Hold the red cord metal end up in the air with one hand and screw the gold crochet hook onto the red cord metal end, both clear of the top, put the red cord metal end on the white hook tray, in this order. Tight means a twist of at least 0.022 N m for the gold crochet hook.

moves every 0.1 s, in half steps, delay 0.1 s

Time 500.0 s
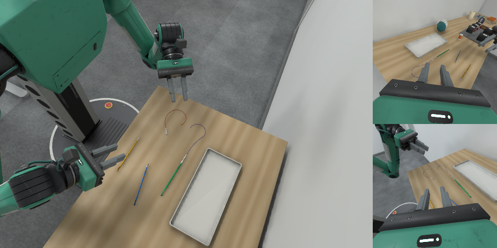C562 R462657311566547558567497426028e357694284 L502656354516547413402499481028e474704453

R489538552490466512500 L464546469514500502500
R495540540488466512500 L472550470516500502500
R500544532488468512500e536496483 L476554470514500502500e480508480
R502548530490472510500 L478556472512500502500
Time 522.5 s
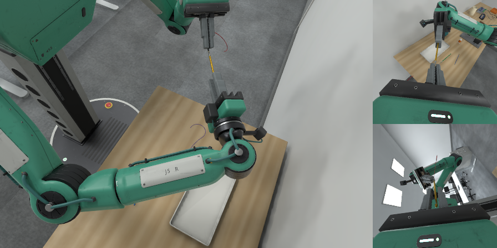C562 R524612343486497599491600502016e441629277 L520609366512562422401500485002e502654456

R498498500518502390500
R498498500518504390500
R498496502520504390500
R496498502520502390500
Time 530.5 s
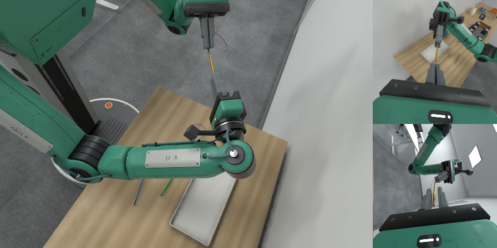C562 R525612343485497599496400496016e446645301 L520609366512561422401500485002e502654456

R498498500500500496500
hold
hold
R496498500493498544491
R496498500485498588500
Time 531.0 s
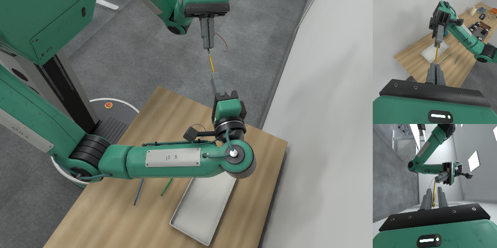C562 R525612343485497599492400496016e446645302 L520609366512561422401500485002e502654456

R498498498482498604500
R498500500482498608497e498490480
R498500500480496610500
R496500502480496610500
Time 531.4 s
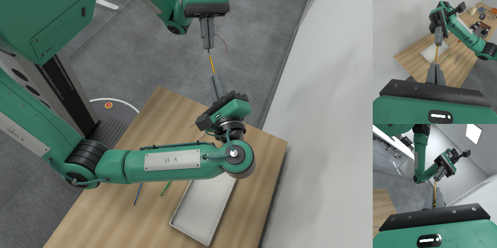C562 R525612343486496599560420505004e444644297 L520609366512562422401500485002e502654456

R496500500480496608509
R496500500478496608500
R496500500478494610500
R496500500480496610500
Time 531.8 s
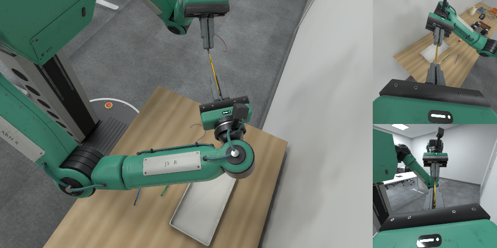C562 R525612343486497599599491513005e443640291 L520609366511562422401500485002e502654456

R496498500480496610500
R496498502482496610500
R496498502482496608500
R496498500482496608500
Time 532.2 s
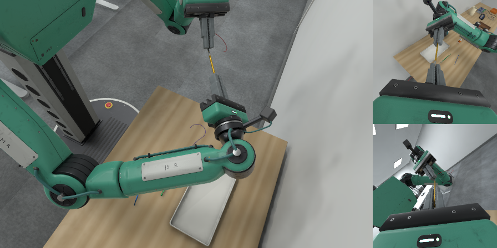C562 R525612343486497599572568512005e442636284 L520609366511561422401500485002e502654456

R496498500480496610500
R496498500480496610500
R498498502480496608500
R498500502480496608500
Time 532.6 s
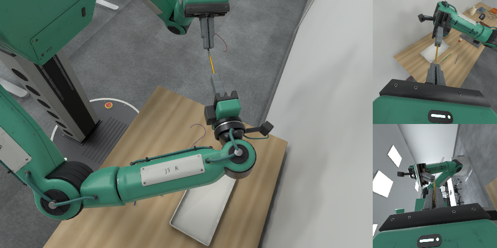C562 R525611343486496599498600503005e442630278 L520609366511562422401500485002e502654456

R498500502480496610500
R498500500478496610500
R496500500478496608500
R496500502478496608500
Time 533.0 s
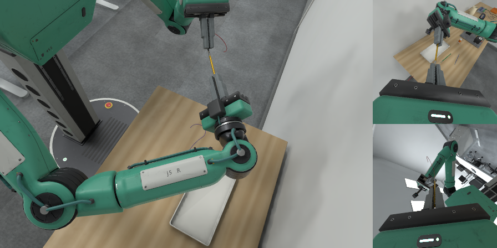C562 R525611343486496599425566492005e441623273 L520609366511562422401500485002e502654456

R496500502480494610500
R496498502480494610500
R496498500480494608500
R496498500480494608500
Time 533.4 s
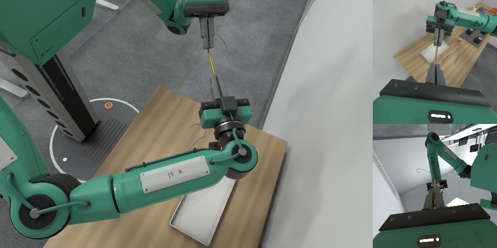C562 R525612343486496599402488486005e442615268 L520609366511562422401500485002e502654456

R496498502480494610500
R496498502482496602500
R498498500489498562500
R498498500496498522500
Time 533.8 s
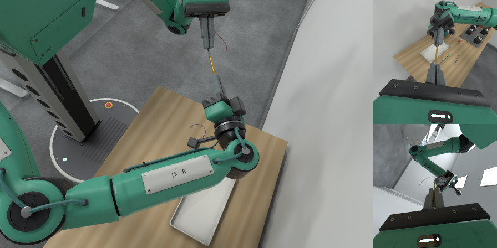C562 R525611343486497599441420489005e443607265 L520609366511561422401500485002e502654456

hold
hold
R496498502509502456511
R496498502515504412500
